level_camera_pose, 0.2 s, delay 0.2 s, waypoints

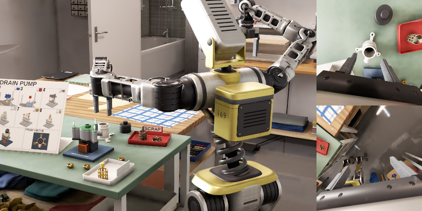R 378 345 2028, 0 100 0, 88 0 48, 110. L -239 582 1944, 0 100 0, 79 0 -61, 66. Base. Camera 704, 0 27 96, 100 0 0
R595586757500600500588500548110 L440646736500600500579500439066 B500500500

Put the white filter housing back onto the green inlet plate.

L440658736500600500580500440066
